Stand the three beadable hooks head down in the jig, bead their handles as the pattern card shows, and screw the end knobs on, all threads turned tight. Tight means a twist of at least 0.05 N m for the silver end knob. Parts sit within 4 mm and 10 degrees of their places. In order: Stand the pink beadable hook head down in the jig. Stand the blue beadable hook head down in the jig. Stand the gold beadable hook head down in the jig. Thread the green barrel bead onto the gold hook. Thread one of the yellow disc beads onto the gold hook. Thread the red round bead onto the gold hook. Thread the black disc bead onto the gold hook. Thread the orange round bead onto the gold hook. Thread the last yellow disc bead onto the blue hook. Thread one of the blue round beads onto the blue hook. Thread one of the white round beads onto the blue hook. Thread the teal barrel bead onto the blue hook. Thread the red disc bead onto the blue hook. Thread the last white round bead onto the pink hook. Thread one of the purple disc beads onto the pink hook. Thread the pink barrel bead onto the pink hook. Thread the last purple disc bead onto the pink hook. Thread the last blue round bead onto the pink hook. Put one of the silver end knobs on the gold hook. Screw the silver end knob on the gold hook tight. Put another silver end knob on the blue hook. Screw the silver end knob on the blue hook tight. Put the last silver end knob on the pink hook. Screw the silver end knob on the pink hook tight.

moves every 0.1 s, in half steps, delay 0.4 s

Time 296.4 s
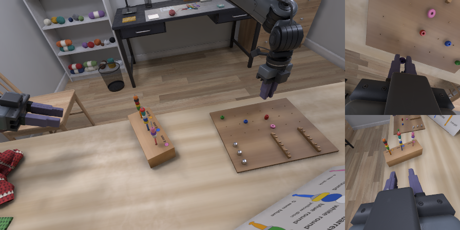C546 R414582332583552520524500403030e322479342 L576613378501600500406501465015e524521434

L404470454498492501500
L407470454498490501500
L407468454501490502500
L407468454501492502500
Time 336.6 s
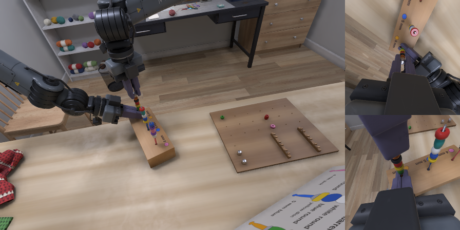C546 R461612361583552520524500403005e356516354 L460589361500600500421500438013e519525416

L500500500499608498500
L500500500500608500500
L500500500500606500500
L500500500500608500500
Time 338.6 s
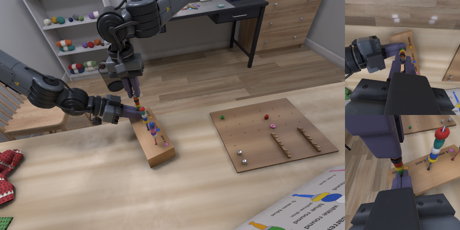C546 R461612361583552520523500403005e356516353 L460589361500600500600500491013e522524421

L497500500500606500500e485506481
L498500501500600500510
L498500501500562500509
hold
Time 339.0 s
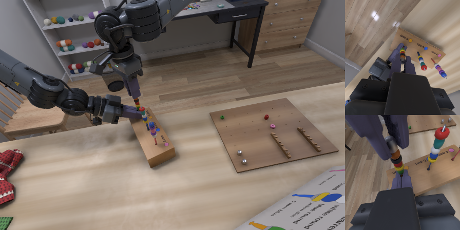C546 R461612361583552520523500403005e356516354 L460589361500600500560500420013e520525418

hold
hold
L500500500500500500500
L500500500500492500500
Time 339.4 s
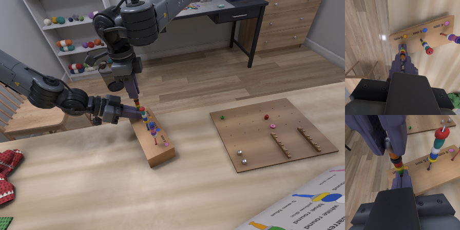C546 R461612361583552520524500403005e356516354 L460589361500600500497500400013e517526414

L500500500500454500500
L498500501501412502500
L498500501501394502500
L501500502500392500500
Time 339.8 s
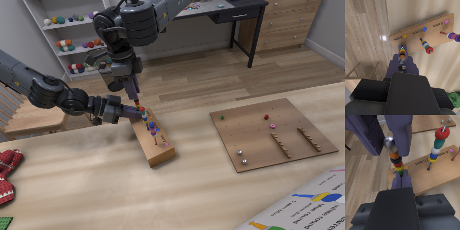C546 R461612361583552520524500403005e356516354 L460589361500600500496500400022e517526414

L500500500500392500500
L500500500500392500500
L500500500500392500500
L500500500500392500500
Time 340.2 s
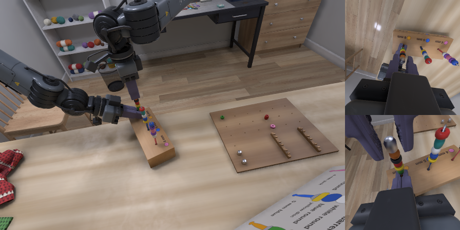C546 R461612361583552520524500403005e356516354 L460589361500600501549501413022e518525418

L500500500500394500500
L498500501499394498500
L498500501499392498500
L500500500500392500500
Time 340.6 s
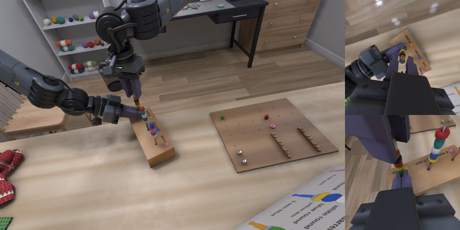C546 R461612361583552520524500403005e356516354 L460589361500600501598500479022e521524421

L500500500498392501500
L501500502500392500500
L503500500500394500500
L498500501500394500500
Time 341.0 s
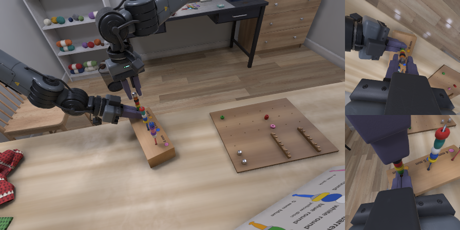C546 R461612361583552520524500403005e356516354 L460590361500600500582500558022e524524422

L500500500500392500500
L498500501501392502500
L498500501500392500500e492506486
L498500501500392500500
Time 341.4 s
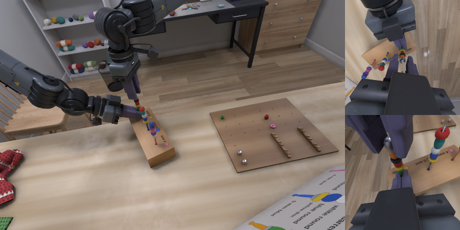C546 R461612361583552520524500403005e356516354 L460589361500600500512500599022e526523423

L502500499500392500500
L502500499502394499500
L498500501502394499500
L500500500500392500500
